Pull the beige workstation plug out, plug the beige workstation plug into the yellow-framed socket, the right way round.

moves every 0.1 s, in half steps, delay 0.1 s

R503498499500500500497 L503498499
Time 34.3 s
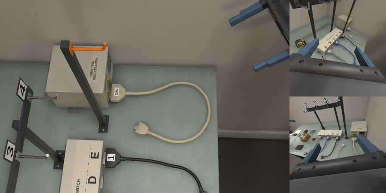C568 R543675349412535469468502595110e570573274 L480689209466538586593499537110e534736064

R489504491503504497500
R467512480507508494495
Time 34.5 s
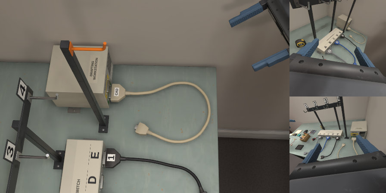C568 R542675349412535470468502595107e570573274 L480689209466538586593499537110e534736064

R442526468512512492500
R423540462516516487494
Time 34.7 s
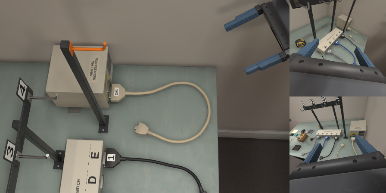C568 R536678346412539475473499596102e564576265 L480689209466538586593499537110e534736064

R412552467515518484500e419558392
R411560475513518484495e422566404
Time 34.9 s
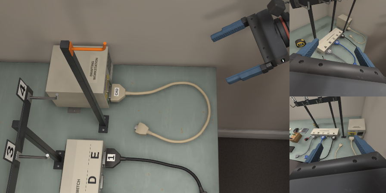C568 R527684342413546483478495598096e556582254 L479689209466538586593499537110e534736064

R414566489510516485500e422572421
R418570499509516484495e423576434
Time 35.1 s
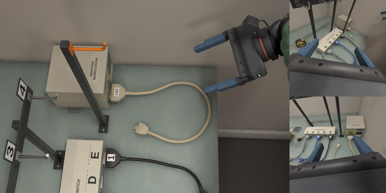C568 R519689340414550489483493598091e553585250 L479689209466538586593499537110e534736064

R421574509507516483500e426578448
R423578514507514483494e429580463
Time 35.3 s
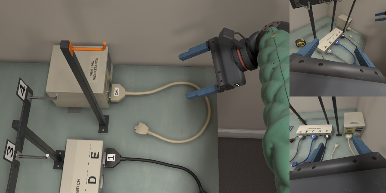C568 R509699340418557496489490599086e542595241 L480689209466538586593499537110e534736064

R425582521505512483500e432580477
R427584525500512483495e434580488 L503496503
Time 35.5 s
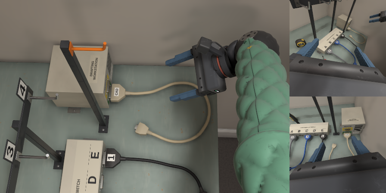C568 R500707342421562501492489599080e536603239 L480689209466538586593499537110e534736063

R432584531499512482500e437576500
R434584534499512482500e442574511 L503496503
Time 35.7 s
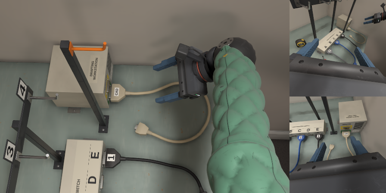C568 R495714344424565503495490599075e533606238 L480689209466538586593499537110e534736064

R437586537497512481500e444572521
R441586539492510482500e447572530
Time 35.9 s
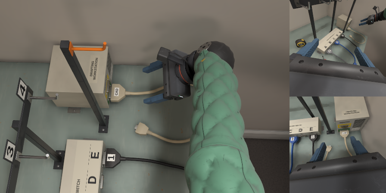C568 R488723347429570505498491600075e527613239 L480689209466538586593499537110e534736064

R444584538492508484500e452568539
R452574534491508485500e458562539
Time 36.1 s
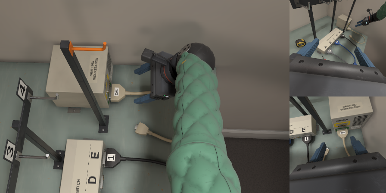C568 R480735352435576505501495600075e520623245 L480689209466538586593499537110e534736064

R462560525492506488500e466552531
R472544517493504491500e474542526
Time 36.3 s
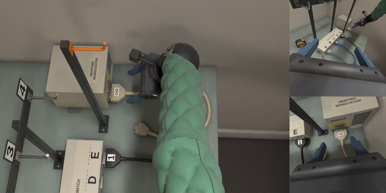C568 R475742355439579504504498600075e517627249 L479689209466538586593499537110e534736064

R484526508496504494500e483530515
R494508504
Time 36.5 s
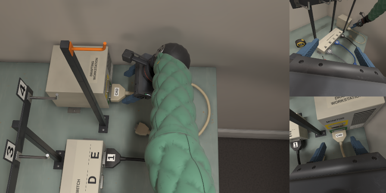C568 R473745356441581503505500600075e515630250 L480689209466538586593499537110e534736064

hold
hold
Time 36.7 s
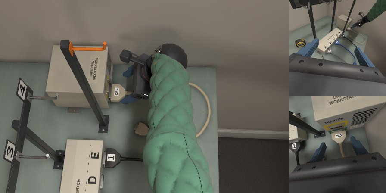C568 R473745356441581503505500600075e515630250 L480688209466538586593499537110e534736064

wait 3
R504496502
hold
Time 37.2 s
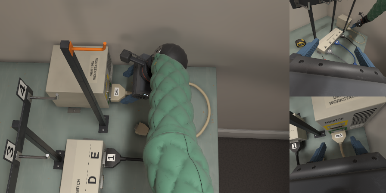C568 R473745356441581503505500600075e515630250 L480689209466538586593499537110e534736064

hold
hold
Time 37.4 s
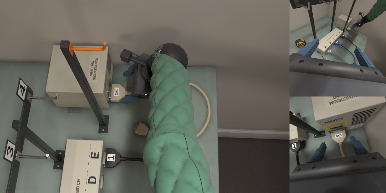C568 R473745356441581503505500600075e515630250 L480689209466538586593499537110e534736064

R492514503
R480530507
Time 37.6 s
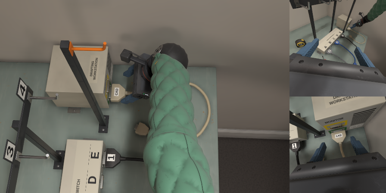C568 R473745356441581504505500600075e515630250 L480688209466538586593499537110e534736064

R471544508
R467546508e479542520
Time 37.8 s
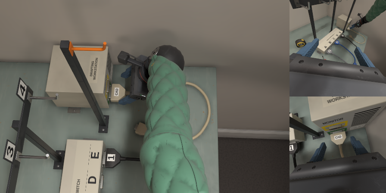C568 R470750357442581503505500600075e514632251 L480689209466538586593499537110e534736064

R472542506e480542518
R477530504500500500500e484536513
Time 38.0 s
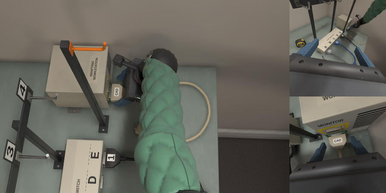C568 R466755357442581503505500600075e512636253 L479689209466538586593499537110e534736064

R487522501e486532507
R491512501e490526504
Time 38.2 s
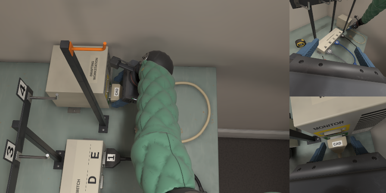C568 R464759358442581503505500600075e510640255 L480689209466538586593499537110e534736064

hold
hold
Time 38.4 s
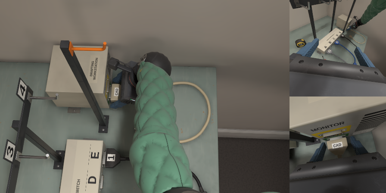C568 R463759358442581503505500600075e510640255 L480689209466538586593499537110e534736064

R504496502500500500460
R502498501500500500460
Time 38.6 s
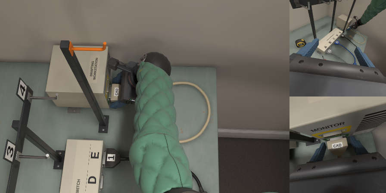C568 R463759358442581503505500600075e510640255 L480689209466538586593499537110e534736064

R502498501500500500460
R501498503500500500460
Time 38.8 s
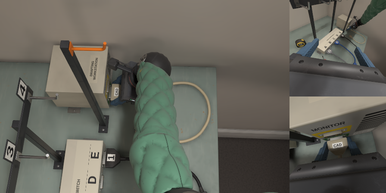C568 R463759357442581503505500600054e510640255 L480688209466538586593499537110e534736063

R501498503500500500490
R501498503500500500490
R501498503500500500490
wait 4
R508498501
R517498500
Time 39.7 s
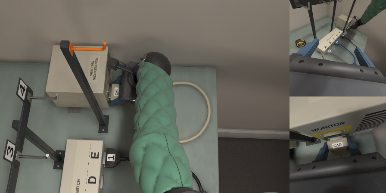C568 R463759357442581503505500600054e510640255 L480689209466538586593499537110e534736064

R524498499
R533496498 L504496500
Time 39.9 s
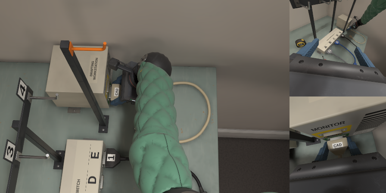C568 R463759357441581503505500600054e510640255 L479689209466538586593499537110e534736064

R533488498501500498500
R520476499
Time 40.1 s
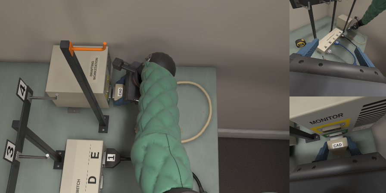C568 R467759357442581503505500600054e510640255 L480689209466538586593499537110e534736063

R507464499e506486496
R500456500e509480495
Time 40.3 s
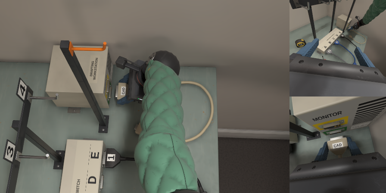C568 R469756357441581503505500600055e511639254 L480688209466538586593499537110e534736063

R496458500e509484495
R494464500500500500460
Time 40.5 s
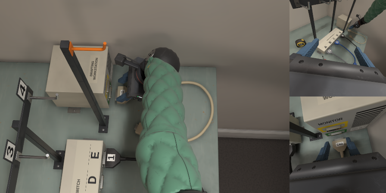C568 R468752357442581503505500600043e512635253 L480689209466538586593499537110e534736063

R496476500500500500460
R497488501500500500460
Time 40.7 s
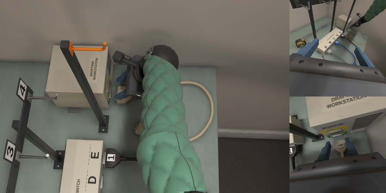C568 R467748357442581503505500600038e514633252 L480689209466538586593499537110e534736063

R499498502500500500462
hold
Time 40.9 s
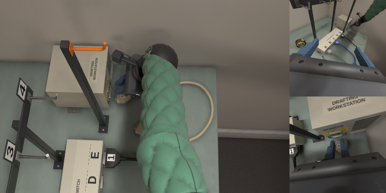C568 R467748357442581503505500600005e514633252 L480689209466538586593499537110e534736063

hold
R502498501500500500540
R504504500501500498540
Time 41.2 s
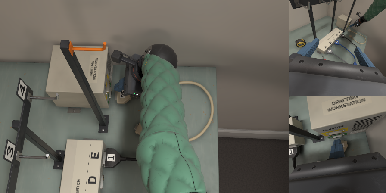C568 R467748357442581503505500600000e513633252 L480689209466538586593499537110e534736063

R506510500499500497540
R508514501500500496540
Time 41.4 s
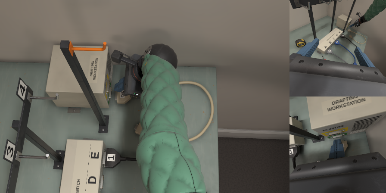C568 R467749357442582503505499600010e513633252 L480689209466538586593499537110e534736063

R508516501500500496540
R506514500500500496524
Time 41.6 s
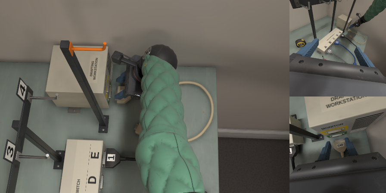C568 R468751357444583503505499600060e512635252 L480689209466538586593499537110e534736063

R506508500499500497500
R504502502
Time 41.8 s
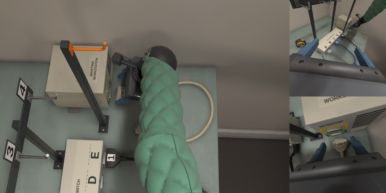C568 R468752357445583503505500600074e512636252 L480689209466538586593499537110e534736063

hold
hold
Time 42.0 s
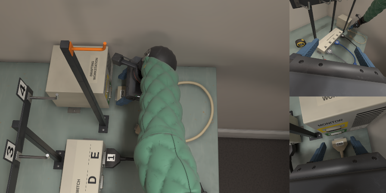C568 R468753357445584503505500600074e512636252 L480689209466538586593499537110e534736063

hold
R502506501
R501516503
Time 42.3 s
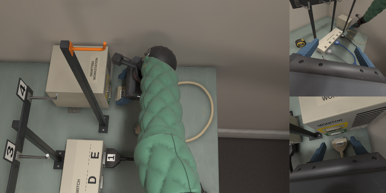C568 R468753357445584503505500600074e512636252 L480689209466538586593499537110e534736063

R500528504500498500500e487528516
R500534504e486532518
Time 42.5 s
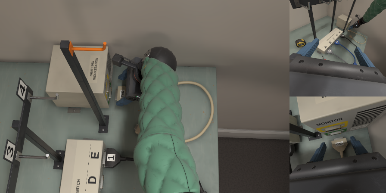C568 R468755358445584503505500600074e511637253 L480689209466538586593499537110e534736063

R500532504e486532514
R501524503
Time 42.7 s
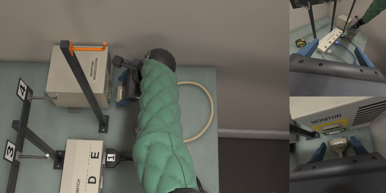C568 R468759358445584502504500600074e510640255 L480689209466538586593499537110e534736063

R502512501500498500500
R503506499
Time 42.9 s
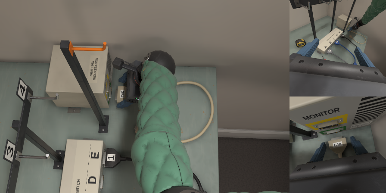C568 R468762358445584502504500600074e509642256 L480689209466538586593499537110e534736063

hold
hold
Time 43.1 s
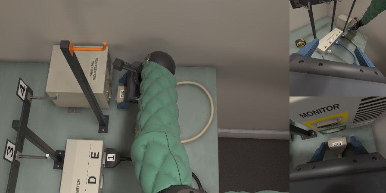C568 R468762358445584502503500600074e509642256 L480689209466538586593499537110e534736063

R502498501500500500460
R502498501500500500460
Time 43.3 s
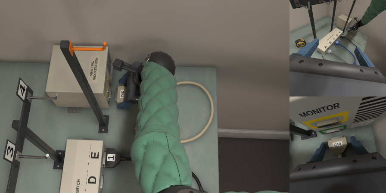C568 R468762358445584502503500600074e509642256 L480689209466538586593499537110e534736063

R502498501500500500460
R502496501500500500460
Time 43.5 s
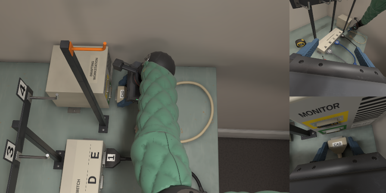C568 R468762358445584502503500600054e509642256 L480689209466538586593499537110e534736063

R502496501500500500490
R502498501500500500490
R503498499500500500490
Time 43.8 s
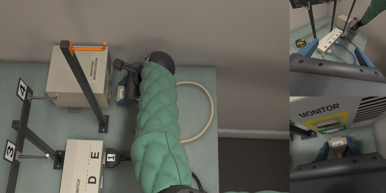C568 R468762358446584502503500600054e509642256 L480689209466538586593499537110e534736063

hold
hold
hold
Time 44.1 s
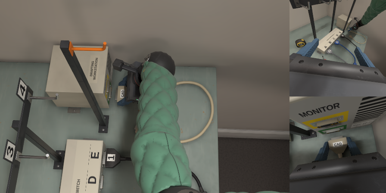C568 R468762358446584502503500600054e509642255 L480689209466538586593499537110e534736063

hold
R504486500499500502500
R509474499498502504500
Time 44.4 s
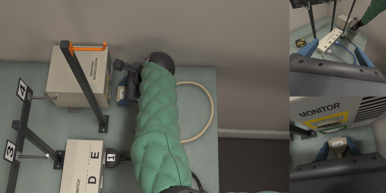C568 R468762358445584502503500600054e509642255 L480689209466538586593499537110e534736063

R512458498500502506500
R510448497e511474494
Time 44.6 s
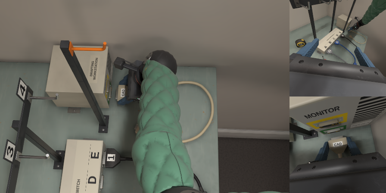C568 R469759358444583502504500600054e510640255 L480689209466538586593499537110e534736063

R503440497500500506500e514470493
R496442498500502506500e513474490
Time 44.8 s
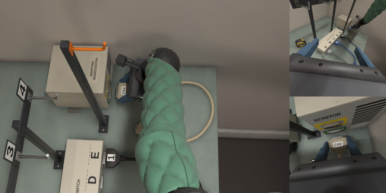C568 R469752358442581502504500600054e512635254 L480688209466538586593499537110e534736063

R492454499500502504500e508486490
R490466498500500504500
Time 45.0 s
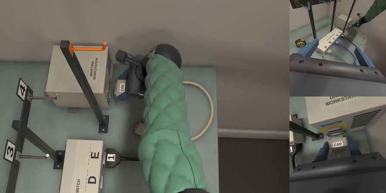C568 R468747357441580503505500600054e514632253 L480688209466538586593499537110e534736063

R491480501
R493490501
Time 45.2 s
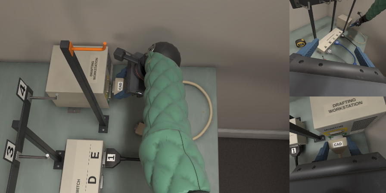C568 R468745357440580503505500600054e514631252 L480689209466538586593499537110e534736063

hold
hold
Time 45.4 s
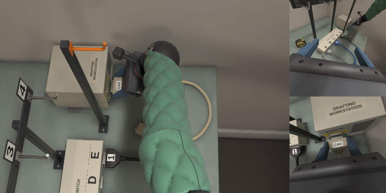C568 R467745357440580503505500600054e515631252 L480689209466538586593499537110e534736063

hold
R498498499
R492498499
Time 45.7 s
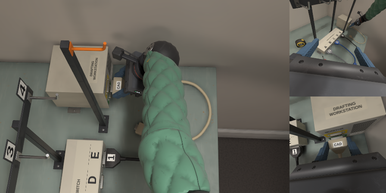C568 R467745357439580503505500600054e514631252 L480689209466538586593499537110e534736063

R492498499
R493496501
